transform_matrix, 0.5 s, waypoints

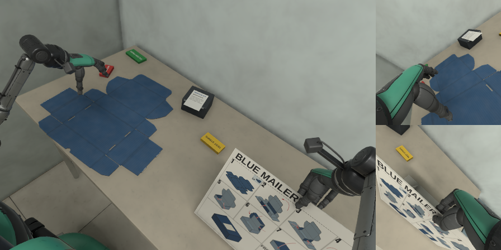R 479 -540 263, -41 8 -91, 91 -4 -42, 0, tips 15 38 124, 20 52 126, 4 50 124, -13 47 122, -28 49 109. L 561 207 216, 12 -5 -99, -98 12 -13, 96, tips 15 12 123, 21 -106 124, 4 -106 125, -13 -107 122, -28 -104 102. Base. Camera 132 -331 775, 61 21 -76, 47 -88 13
right matrix: 0.074 0.907 -0.415 0.479 0.996 -0.043 0.083 -0.540 0.058 -0.419 -0.906 0.263; gripper: 0.000; thumb: 0.015 0.038 0.124; index: 0.020 0.052 0.126; middle: 0.004 0.050 0.124; ring: -0.013 0.047 0.122; little: -0.028 0.049 0.109
left matrix: -0.128 -0.984 0.122 0.561 -0.991 0.123 -0.049 0.207 0.033 -0.127 -0.991 0.216; gripper: 0.096; thumb: 0.015 0.012 0.123; index: 0.021 -0.106 0.124; middle: 0.004 -0.106 0.125; ring: -0.013 -0.107 0.122; little: -0.028 -0.104 0.102
base: 0.000 0.000 0.000

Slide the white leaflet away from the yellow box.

right matrix: 0.071 0.909 -0.411 0.478 0.996 -0.041 0.082 -0.543 0.057 -0.415 -0.908 0.249; thumb: 0.016 0.052 0.119; index: 0.020 0.042 0.121; middle: 0.004 0.049 0.123; ring: -0.012 0.045 0.120; little: -0.027 0.049 0.109
left matrix: -0.128 -0.985 0.116 0.561 -0.991 0.123 -0.049 0.208 0.034 -0.121 -0.992 0.216
